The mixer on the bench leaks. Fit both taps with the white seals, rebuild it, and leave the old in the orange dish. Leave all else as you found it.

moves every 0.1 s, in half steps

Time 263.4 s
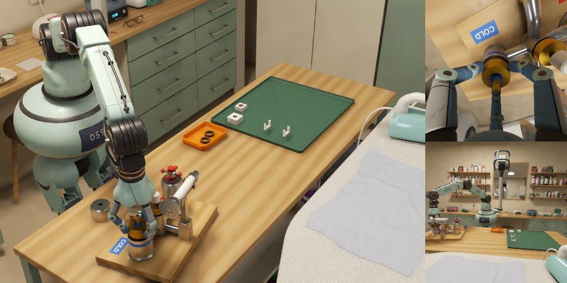C533 R450725503500600500599500511044t500470646i526515647m474515647e418630577

R500500500500608500500t500510496i485493494m514492494
R500500500500610500500
R500500500500602500500t500507498i490495496m510494496
R500498500500562500500t500502499i497498499m503498499
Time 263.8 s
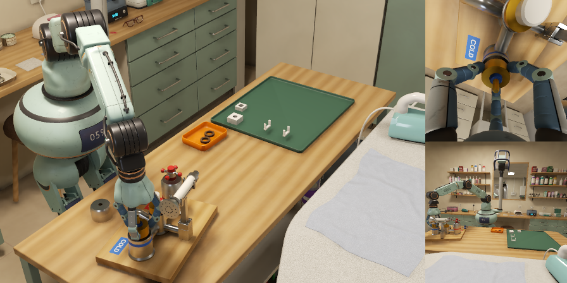C533 R450725503500600500577500437042t500470646i525514646m475514646e418630577

R500498500500518500500t500499500i501501500m499501500
R500500500500486500500t500497500i503502500m497502500
R500500502500464500500t500496500i504502500m496502500
R500500502500434500500m497502500
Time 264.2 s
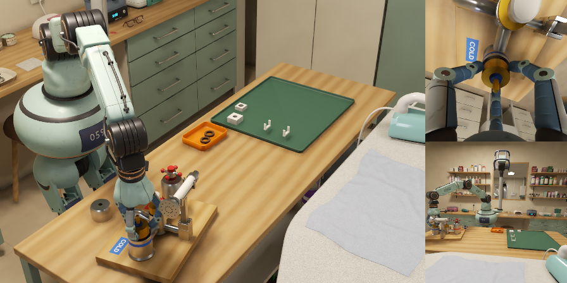C533 R450725503500600500580500440048t500467646i528516646m472516646e418630577

R500500500500406500500t500499500
R500500500500392500500t500499500i502501500m498501500
R500500500500392500500t500504500i496498500m504498500
R500500500500394500500
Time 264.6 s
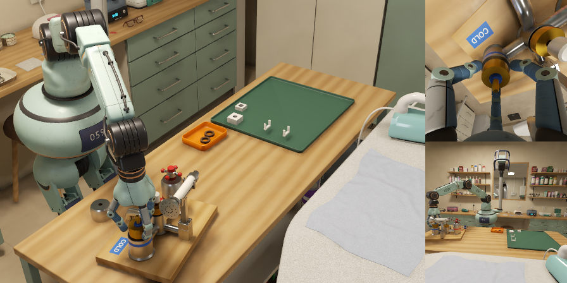C533 R450725503500600500599500511052t500466646i530517647m471517646e418630577

R500500500500404500500
R500500500500454500500t500504500i496498500m504498500
R500500500500512500500t500501500i498499499m502499499
R500500500500562500500t500505499i493496498m507496498
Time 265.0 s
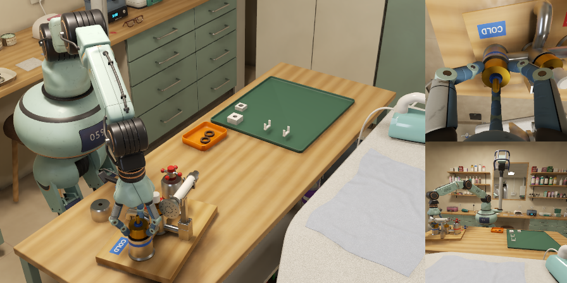C533 R450725503500600500590500544045t500469646i527515647m474515647e418630577

R500500500500594500500t500508497i487493495m512493495
R500500500500606500500t500510496i485493494m514491494
R500500500500608500500
R500500500500610500500t500509497m513492495
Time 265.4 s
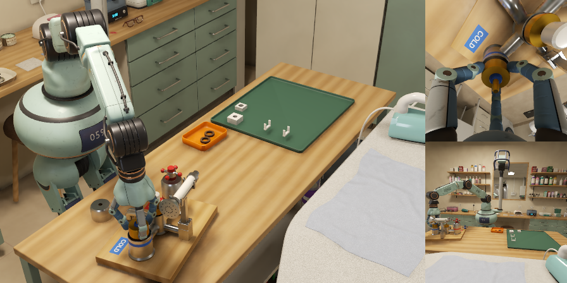C533 R450725503500600500596500470042t500470646i525514646m475515646e418630577

R500500500500602500500t500507498i490495496m510494496
R498498500500562500500t500502499i497498499m503498499
R498498500500516500500t500499500i501501500m499501500
R500500500500486500500t500497500i503501500m497501500
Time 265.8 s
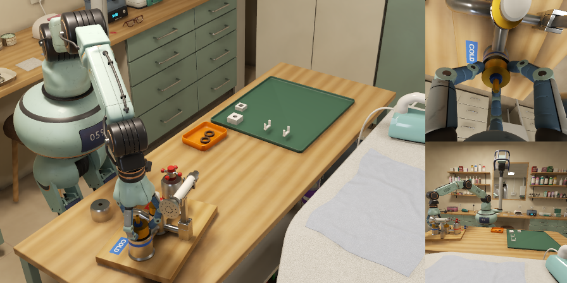C533 R450725503500600500572500430044t500469646i527515646m474515646e418630577

R500500500500464500500t500496500i503502500m497502500
R500500500500432500500i502501500
R500500500500406500500t500499500i502501500m498502500
R500500500500392500500t500499500i502501500m498501500
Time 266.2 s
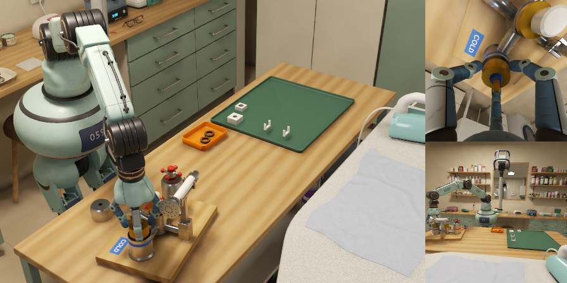C533 R450725503500600500592500462051t500466646i529516646m472517646e418630577

R500500500500392500500t500503501i496498501m503497501
R500500500500392500500i496498500m503497500
R500500500500404500500m504497500
R500500500500456500500t500505500m505497500
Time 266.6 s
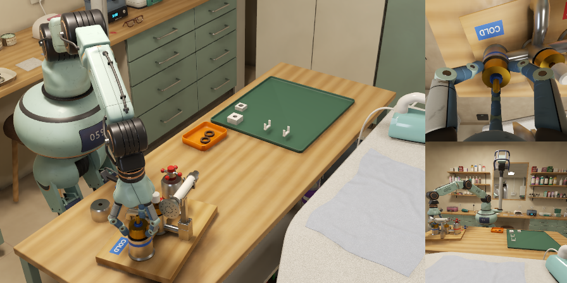C533 R450725503500600500592500540047t500468647i527515647m473515647e418630577

R500500500500514500500t500505500i499500500m501500500
R500500500500562500500t500501500
R500500502500594500500t500504498i493497498m506496497
R500500502500608500500t500508496i487494495m512493495
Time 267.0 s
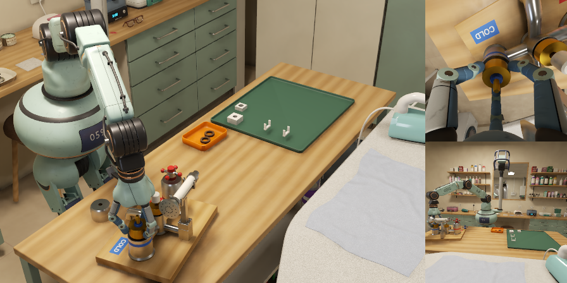C533 R450725503500600500598500521045t500470647i528515647m474515647e418630577

R500500500500610500500t500512496i484492494m515491494
R500500500500610500500i486493494
R500500500500602500500
R500498500500564500500
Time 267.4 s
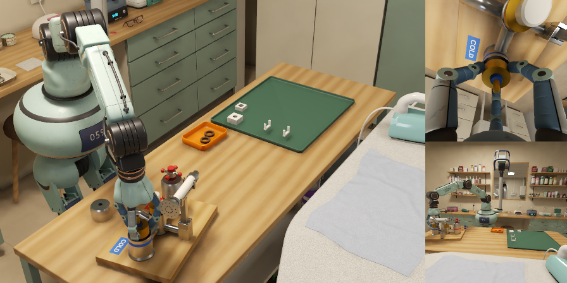C533 R450725503500600500577500436042t500471646i525515646m475515646e418630577

R500498500500522500500
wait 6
Ri487492495m513491495
hold
hold
R500498502500498500500t500505498i493496498m507495498
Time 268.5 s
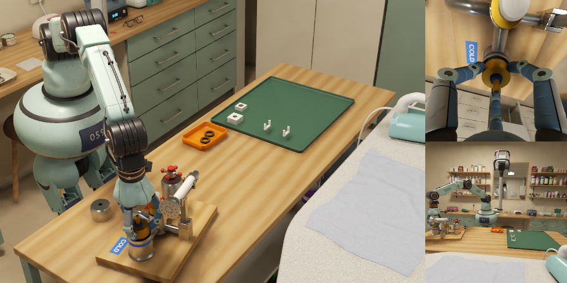C533 R450725503500600500570500429042t500471646i525515646m475514646e418630577

R500498502500494500500t500501500i499500500m500501500
R500498500500482500500t500498500i502501500m498501500
R500498500500464500500t500496500i504502500m497502500
R500500500500434500500t500496500i504502500m497502500
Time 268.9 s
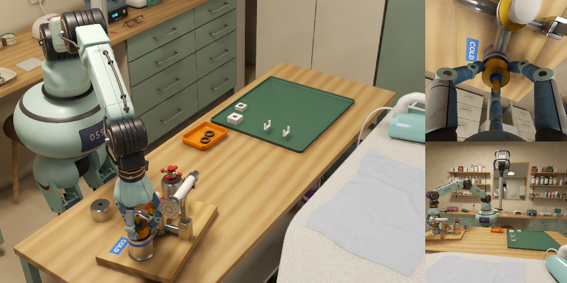C533 R450725503500600500580500440047t500468647i527516646m472515647e418630578

R500500500500406500500
R500500500500394500500t500498500
R500500500500392500500t500505500i496497500m505498500
R500500500500394500500i496497500
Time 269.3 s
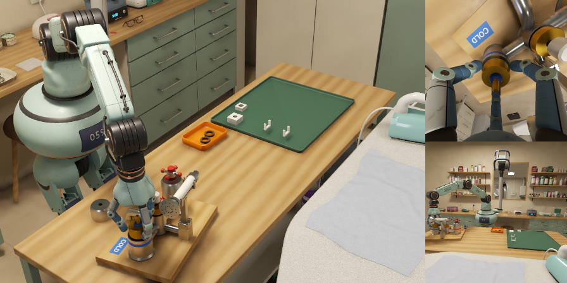C533 R450725503500600500599500511052t500466647i529517647m471517647e418630577

R500500500500404500500i496497500
R500500500500454500500t500501500i496497500m502499500
R500500500500512500500t500503499i497498499m504498499
R500500500500562500500t500507498i492495497m509495497
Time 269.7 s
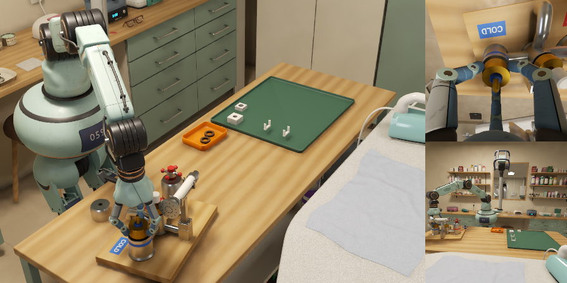C533 R450725503500600500590500544045t500469647i527515647m474515647e418630577

R500502500500594500500t500512496i486493494m514491494
R500500500500608502500t500512496i485493494m515491494
R500500500500608502500m514491494
R500500502500608500500
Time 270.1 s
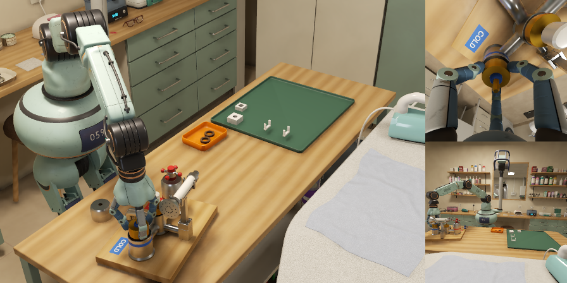C533 R450725503500600500598500481042t500471647i526515646m475515647e418630577

R500500502500604498500t500508497i489494496m510493496
R500500500500562500500t500503499i497498499m504498499
R500500500500516500500t500499500i501500500m499501500
R500500502500486500500t500497500i503502500m497502500
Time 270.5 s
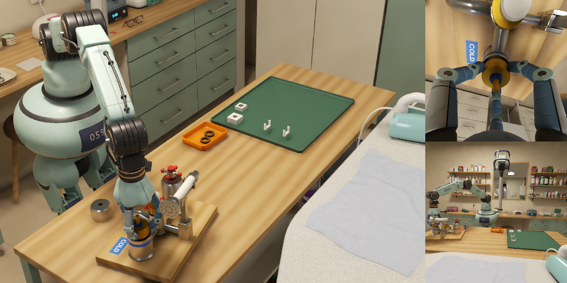C533 R450725503500600500572500430044t500470647i526515646m475515647e418630577

R500500500500464500500t500495500i504503500m496502500
R500500500500432500500t500495500i505503500m495503500
R500500500500406500500i503502500m496502500
R500500500500396500500m498501500
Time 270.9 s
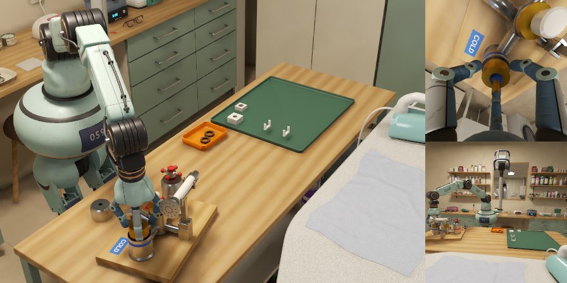C533 R450725503500600500596500471055t500465647i531518646m469518647e418630578

R500500500500392500500t500505500i496498500m505497500
R500500500500392500500m505497500
R500500500500404500500t500505500m505497500
R500500500500456500500t500505500i496498500m505497500
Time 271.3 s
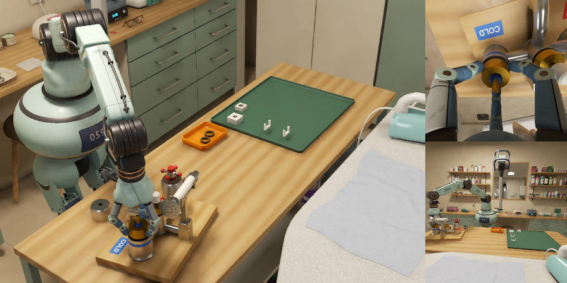C533 R450725503500600500589500546047t500469647i528516646m473516647e418630577

R500500500500512500500t500501500i496498500m501499500
R500500500500562500500i496497500
R500500500500594500500t500504499i497498499m505497498
R500500500500608500500t500509497i492496497m510493496
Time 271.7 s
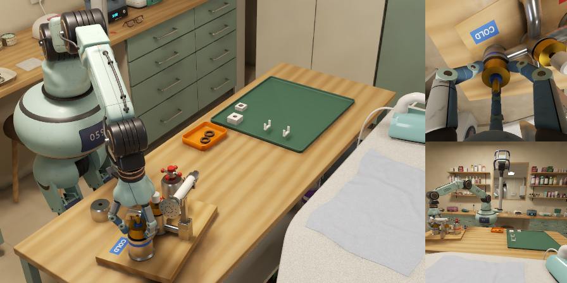C533 R450725503500600500598500522045t500469647i526515647m473516647e418630577

R500500500500610500500t500513496i487494495m515490494
R500500500500608500500i486494495m515489494
R500500500500602500500t500509497i490495496m511492495
R500500500500562500500t500503499i497498499m503497499
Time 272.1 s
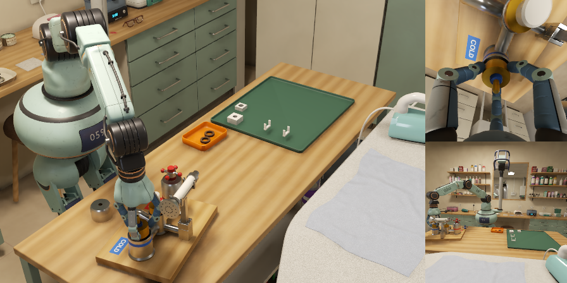C533 R450725503500600500577500437042t500471647i525514646m475516647e418630578

R500498500500518500500t500498500i501501500m499501500
R500498500500486500500t500496500i503502500m497502500
R500500500500464500500t500495500i505503500m495502500
R500500500500434500500t500495500i505503500m495502500
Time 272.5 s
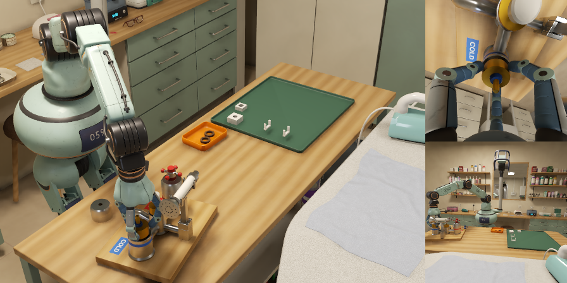C533 R450725503500600500577500436047t500468647i527515646m473517647e418630578

R500500500500406500500t500497500i503502500m497501500
R500500500500394500500
R500500500500392500500t500505500i496498500m505497500
R500500500500394500500
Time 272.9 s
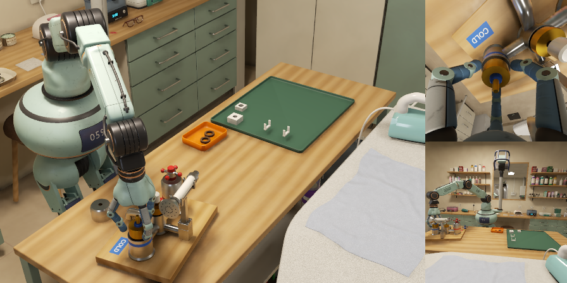C533 R450725503500600500599500511054t500465647i531517647m470518647e418630577

R500500500500404500500t500505500i496498500m505497500
R500500500500454500500t500505500i496498500m505496500
R500500500500512500500t500501500i496498500m505496500
R500500500500562500500i496498500m501499499
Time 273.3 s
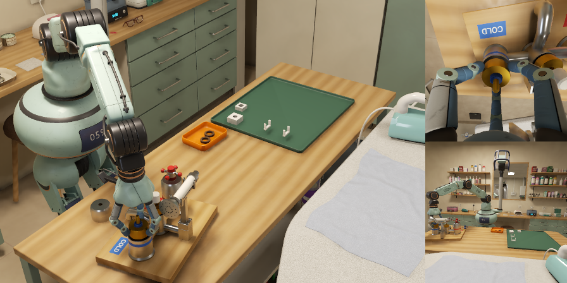C533 R450725503500600500589500545045t500469647i527515647m474515648e418630577

R500502500500596500500t500504499i496498499m505496498
R500502500500608500500t500510497i491496497m510493496
R500500500500610500500t500514495i487493494m515490493
R500500500500608500500i486493494
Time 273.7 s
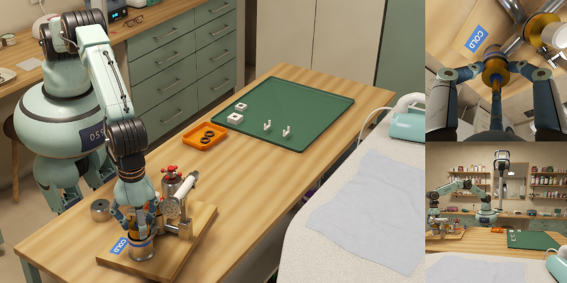C533 R450725503500600500595500470042t500471647i525514646m475516647e418630578

R500500500500602500500t500512496m514489494
R500500500500564500500i487493495
hold
hold
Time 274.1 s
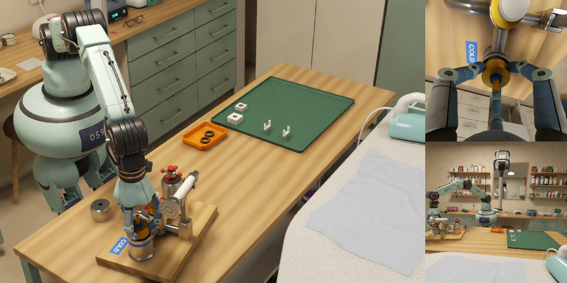C533 R450725503500600500570500429042t500471647i525514646m476515647e418630578

hold
Rt500506498i493497497m507494497
R500500500500494500500t500501500i499500500m501500500
R500500500500482500500t500498500i502501500m498501500
R500500500500466500500t500496500i504502500m497502500
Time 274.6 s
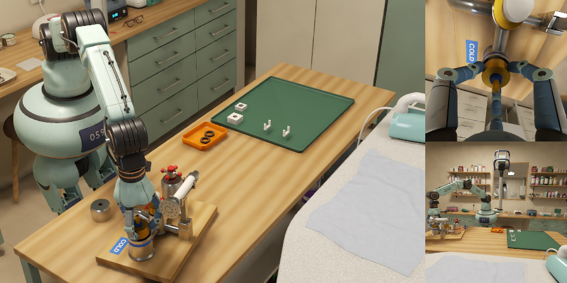C533 R450725503500600500575500433045t500469647i526515646m474516647e418630578

R500500500500438500500t500494500i505502500m495503500
R500500500500412500500i505502500
R500500500500400500500t500498500i502501500m497501500
R500500500500400500500t500506500i496498500m505496500
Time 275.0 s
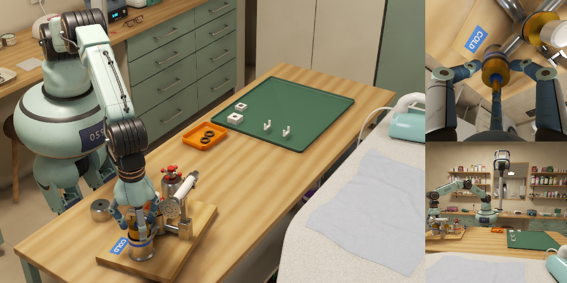C533 R450725503500600500599500487055t500464647i531517646m470519647e418630578

R500500500500402500500t500506500i496498500m505496500
R500500500500410500500t500506500i496498500
R500500500500444500500t500506500i496498500m505497500
R500500500500480500500t500501499i496498500m501499499
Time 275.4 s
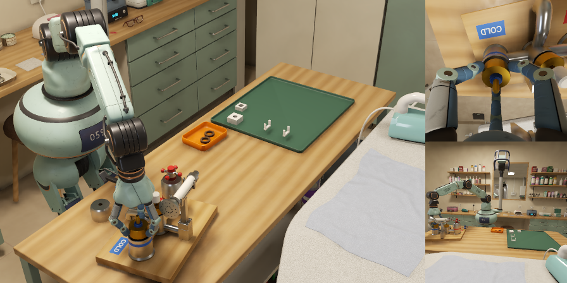C533 R450725503500600500589500546045t500470647i527515647m473515647e418630577

Rt500502499i499500500m502499499
Rt500510496i490494496m513493495
Rt500519493i480488490m523487489
Rt500524490i474484486m529484485
R500500500500506500500
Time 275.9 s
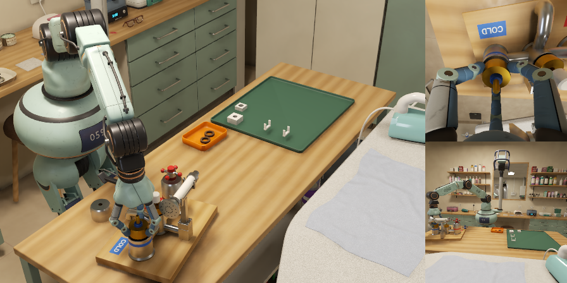C533 R450726503500600500588500548041t500471646i525515646m475514646e418630577

R500498500500518500500m527484485
R500498502500532500500
R500500502500546500500
R500500500500554500500
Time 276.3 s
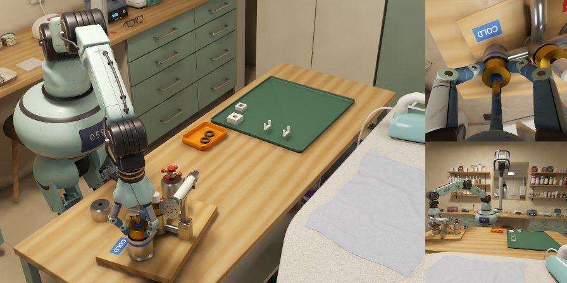C533 R450726503500600500596500527041t500471646i525513646m476515646e418630577

R500498500500558500500
R500498502500556500500
R500500502500556500500i474487486m525482485
R500500500500558500500
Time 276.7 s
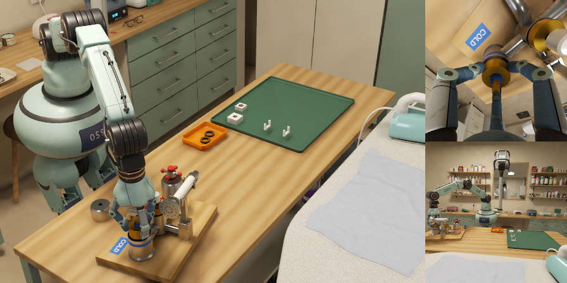C533 R450726503500600500599500484041t500471646i525513646m476515646e418630578

R500500500502558500500
R500500500502556500500
R500500502500556500500
R500498502500544500500
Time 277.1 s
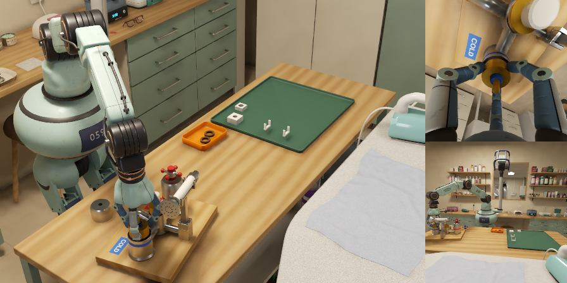C533 R450726503500600500583500444041t500471646i525513646m476515646e418630577

R500498502500522500500
Ri473488487m524481486
hold
hold
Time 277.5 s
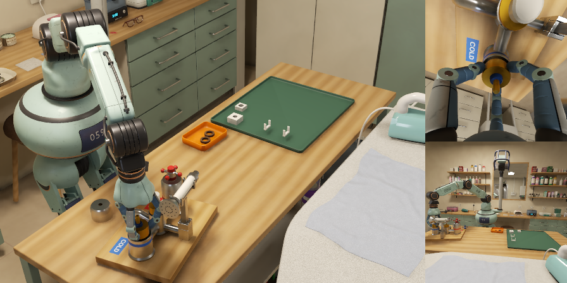C533 R450726503500600500577500437041t500471646i525513646m476515646e418630577

R500500500500498500500t500512496i486494495m513489494
R500500500500496500500t500501500i500499500m501500500
R500498500500486500500t500498500i502501500m498501500
R502500500500470500500t500496500i503502500m497502500
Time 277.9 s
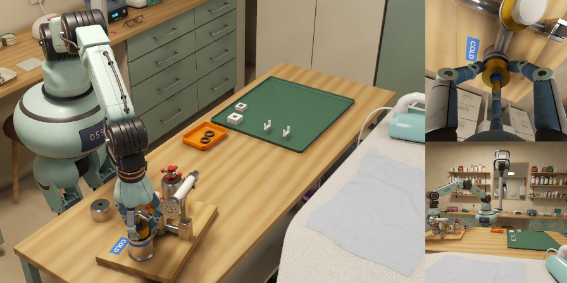C533 R450725503500600500581500441045t500470647i527515646m474516647e418630577

R502500500500442500500t500495500i504502500m495503500
R500500500500418500500t500495500i504503500m495502500
R500500500500408500500t500497500i502502500
R500500500500408500500t500505500i496499500m504496500
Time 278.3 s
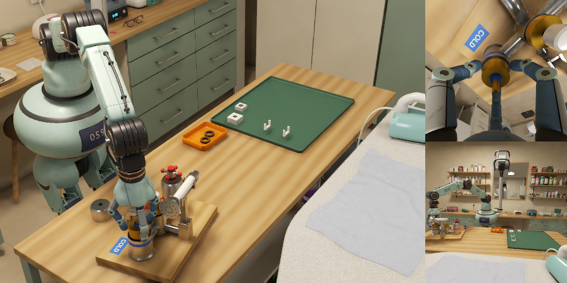C533 R450725503500600500600500492055t500464647i531517646m470518647e418630577

R500500500500410500500t500505500i496498500m504497500
R500500500500414500500t500505500m504497500
R500500500500448500500t500505500i496498500m505497500
Rt500501500i496498500
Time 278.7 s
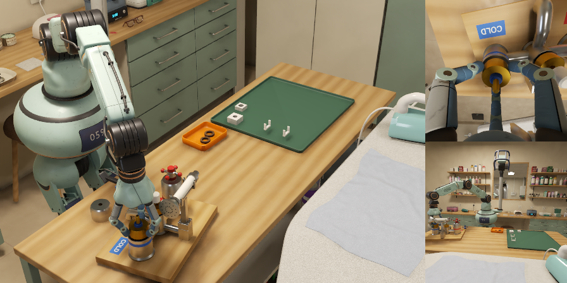C533 R450725503500600500588500547046t500469647i527516646m473515647e418630577

R500500500500498500500t500502499i499500500m501500499
Rt500509496i490494496m511494495
R500500500500502500500t500518493i480488491m521488490
R500500500500512500500t500523490i474484486m528484485
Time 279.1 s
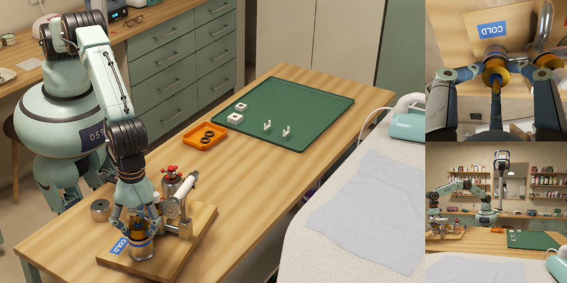C533 R450726503500600500588500547042t500471646i525515646m475514646e418630577

R500500500500524500500t500522491
R500500500500540500500m525484486
R498498502500552500500i473487486
R498498502500556500500i472489486m522482486
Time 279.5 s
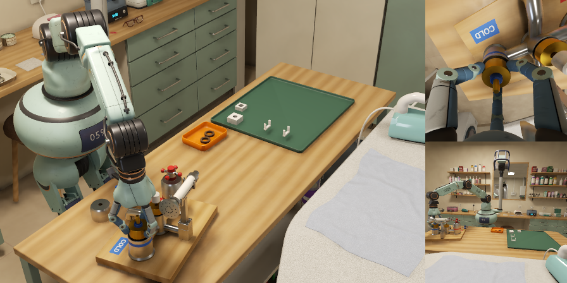C533 R450726503500600500598500522041t500471646i527512646m478516646e418630577

R500500502500554500500
R500500502500542500500i471491486m522480486
R500500500500496500500
Ri470494486m520478486
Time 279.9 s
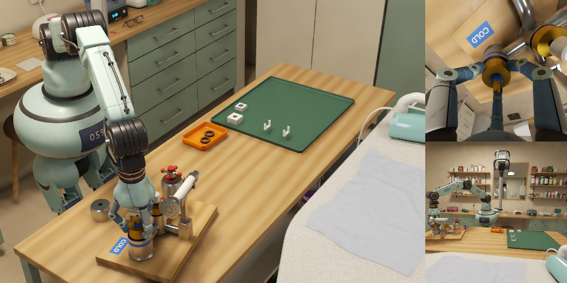C533 R450726503500600500600500504041t500471646i527512646m477516646e418631577

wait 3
Rt500518493i475492489m520482488
Rt500508498i489497497m509492497
Rt500499500i501500500m499500500
Rt500497500i502502500m498501500
R500500500t500496500i503503500m496502500
Rt500496500i503503500m496502500
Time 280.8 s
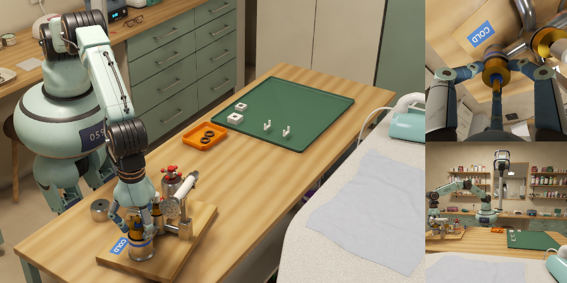C533 R450726503500600500600500504046t500469646i529513646m475517646e418630577

hold
Ri501502500m497501500
Rt500499500i500502500
Rt500499500m498499500
Ri500502500
Rt500499500
Rm499500500
hold
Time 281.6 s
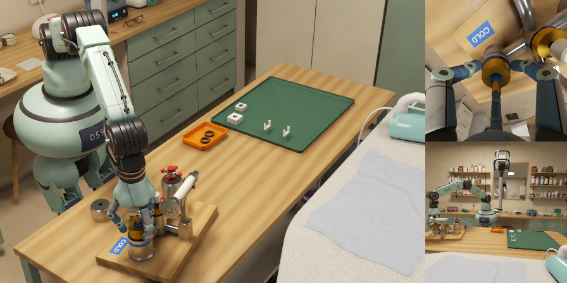C533 R450726503500600500600500504055t500464646i531518646m470518646e418630577

hold
hold
R500502500
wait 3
R500482500
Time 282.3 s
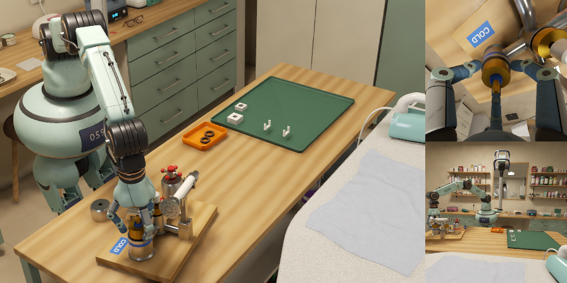C533 R450726503500600500600500504055t500464646i531518646m469518646e418630577

R500462500
R498438500
R498426500500498500500t500494500i506503500m495503500
R497428503
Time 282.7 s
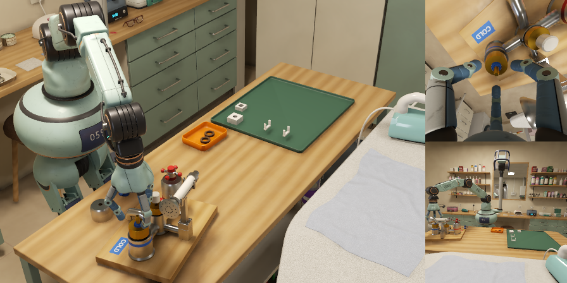C533 R450716503500600500600500504056t500464646i531518646m469518646e417625580

R494440510500496500500
R484468522502494500500
R473500537
R462526551500496500500
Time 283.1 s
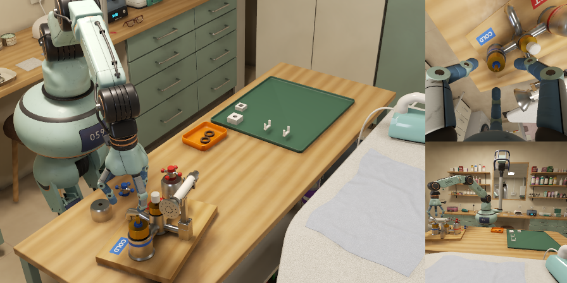C533 R447706506500600500600500507067t500458646i536521646m464521646e414616584

R453538566500494500500
R449544573500494500500
R449546573500494502500
R448546571500494502500
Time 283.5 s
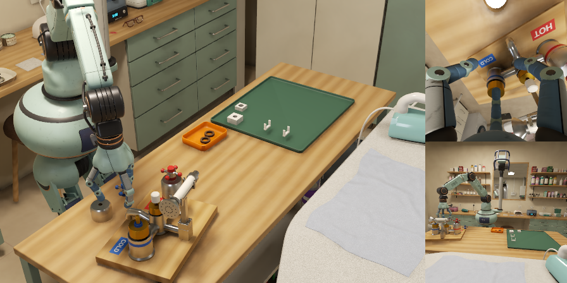C533 R435716523500600499599500512067t500458646i536521646m464521646e410605591

R448544571502494500500
R447544573502494500500
R448546571500494502500
R455548563500494502500
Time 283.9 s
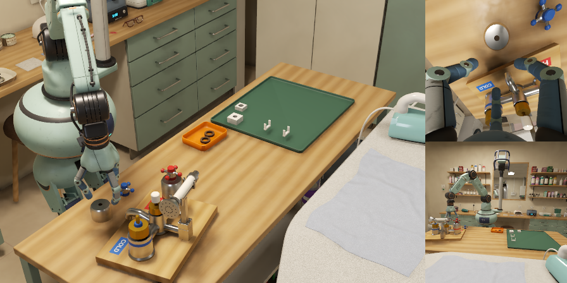C533 R425724536501600500599499516067t500458646i536521646m464521646e406599596

R462546551
R476540532500496500500
R491534514
R499520504
